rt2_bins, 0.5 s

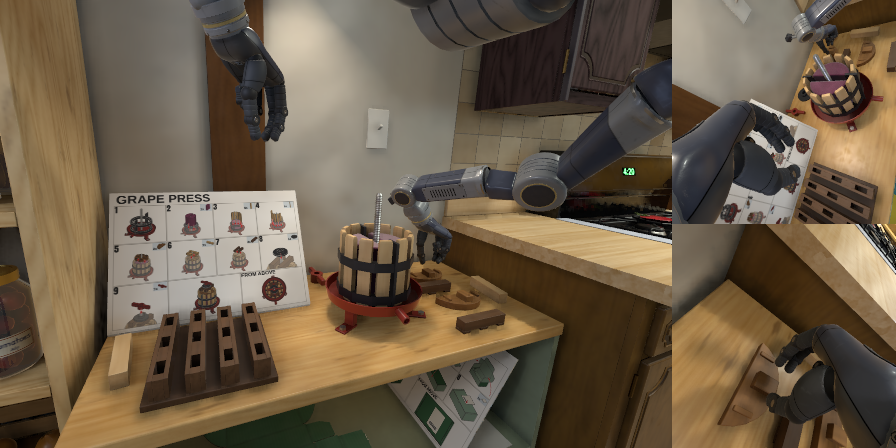R 593 -188 71, 0 0 -100, 2 -100 0, 33, tips 15 23 124, 23 71 125, 6 71 125, -10 40 66, -22 39 59. L 387 330 403, 0 0 -100, -71 71 0, 22, tips 15 -28 125, 24 -65 125, 7 -65 126, -10 -40 66, -22 -39 60. Base. Camera -131 421 383, 90 -38 -23, -38 -92 4

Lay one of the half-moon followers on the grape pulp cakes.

0 128 128 104 128 128 128 166 128 128 128 128 128 128 128 128 128 128 128 128 128 128 128 128 127 128 128 128 128 196 128 128 128 128 128 128 128 128 128 128 128 128 128 128 128 128 128 128
